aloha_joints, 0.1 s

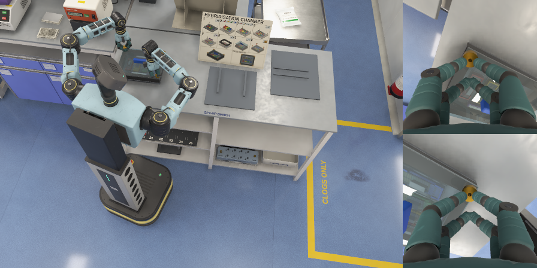R joints 80 10 -76 84 -101 101 26, 463 20 90, 0 -1 -100, -70 -71 1, 7, tips 19 -12 131, 19 11 132, -19 5 130, -19 -5 130. L joints 99 42 -103 70 -81 86 -20, 575 281 90, 0 0 -100, 67 -74 0, 9, tips 18 13 131, 19 -12 131, -19 -5 130, -19 5 130. Torso joints 661. Base. Camera -601 -697 1660, 45 17 -88, 40 -92 3
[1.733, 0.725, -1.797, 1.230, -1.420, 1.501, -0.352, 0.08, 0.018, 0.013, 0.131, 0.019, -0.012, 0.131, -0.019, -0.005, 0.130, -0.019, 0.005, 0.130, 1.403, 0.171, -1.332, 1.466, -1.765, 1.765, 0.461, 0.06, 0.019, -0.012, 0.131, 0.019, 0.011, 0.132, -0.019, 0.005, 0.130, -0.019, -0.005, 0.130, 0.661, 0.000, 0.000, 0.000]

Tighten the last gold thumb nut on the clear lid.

[1.717, 0.760, -1.769, 1.250, -1.443, 1.511, -0.965, 0.00, 0.018, -0.013, 0.116, 0.019, 0.025, 0.106, -0.019, 0.026, 0.106, -0.019, -0.026, 0.106, 1.386, 0.135, -1.307, 1.402, -1.799, 1.770, 1.070, 0.00, 0.019, 0.014, 0.116, 0.019, -0.026, 0.106, -0.019, -0.026, 0.106, -0.019, 0.026, 0.107, 0.661, 0.000, 0.000, 0.000]
